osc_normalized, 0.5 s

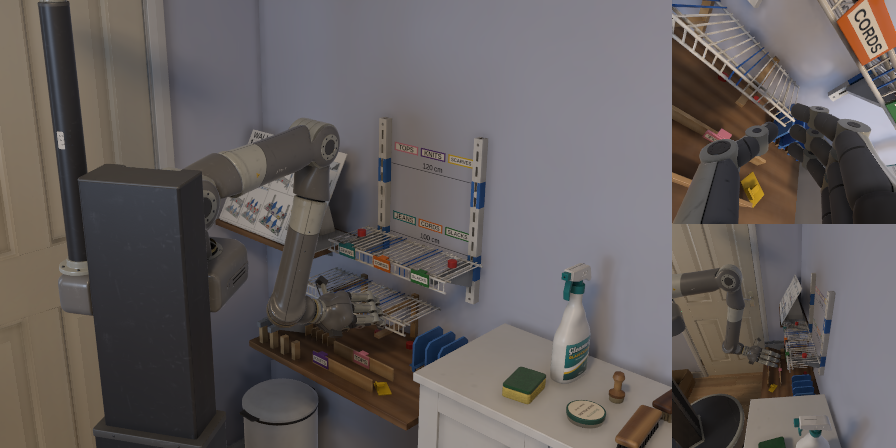R 542 -273 168, 73 -58 -37, -23 -72 66, 15, tips 0 -20 176, 30 18 178, 0 18 178, -30 18 178. Base. Camera -1366 -697 1131, 91 25 -34, 26 -97 0

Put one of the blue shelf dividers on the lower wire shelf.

[-0.061, -0.198, -0.240, 0.313, -0.420, -0.240, 0.81, 0.000, 0.000, 0.000, 0.000, 0.000, 0.000, 0.000, 0.000, 0.000, 0.000, 0.000, 0.000, 0.000, 0.000, 0.000]
